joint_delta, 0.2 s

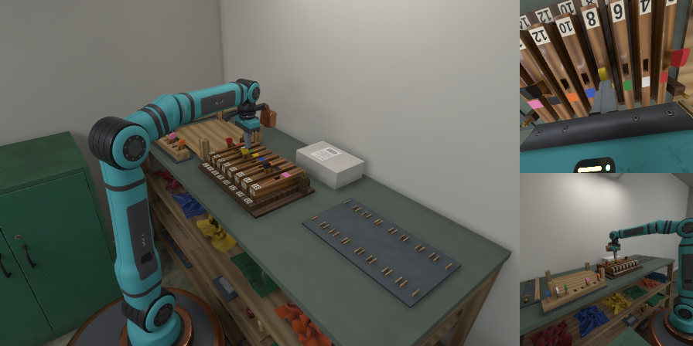R joints -24 -1 97 0 84 20, 597 240 1001, 0 1 -100, -6 100 1, 0. Base. Camera -12 -847 1610, 45 73 -51, 85 -53 -1

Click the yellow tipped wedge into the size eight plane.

R498500482498519501501 B500500500
